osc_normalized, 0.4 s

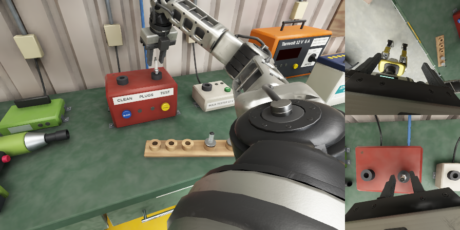R 473 -574 228, 33 -17 -93, -43 -90 1, 38. L 276 -45 432, 0 0 -100, 0 -100 0, 110. Camera 86 -73 460, 42 -67 -61, -85 -53 0

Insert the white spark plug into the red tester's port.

[-0.172, 0.085, 0.310, 0.000, 0.000, 0.000, 0.31, 0.000, 0.000, 0.000, 0.000, 0.000, 0.000, -1.00]
